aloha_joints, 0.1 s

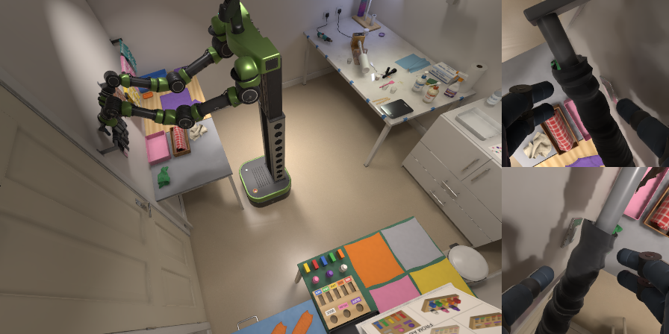R joints -9 69 57 12 -74 159, 856 -83 644, 24 0 -97, -84 -50 -21, 60, tips 0 -39 145, 12 38 146, -12 38 146. L joints -10 69 56 12 -74 159, 856 75 644, 24 0 -97, 84 -50 21, 59, tips 0 39 146, 12 -38 147, -12 -38 147. Torso joints 837. Base. Camera 319 1182 1595, -9 -53 -85, -93 34 -11
[-0.167, 1.209, 0.983, 0.205, -1.293, 2.780, 0.47, 0.000, 0.039, 0.146, 0.012, -0.038, 0.147, -0.012, -0.038, 0.147, -0.155, 1.202, 0.997, 0.212, -1.298, 2.768, 0.47, 0.000, -0.039, 0.145, 0.012, 0.038, 0.146, -0.012, 0.038, 0.146, 0.837, 0.000, 0.000, 0.000]

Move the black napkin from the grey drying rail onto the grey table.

[-0.168, 1.201, 0.988, 0.205, -1.289, 2.779, 0.47, 0.000, 0.039, 0.146, 0.012, -0.038, 0.147, -0.012, -0.038, 0.147, -0.155, 1.196, 1.000, 0.213, -1.295, 2.767, 0.48, 0.000, -0.040, 0.145, 0.012, 0.038, 0.146, -0.012, 0.038, 0.146, 0.837, 0.000, 0.000, 0.000]
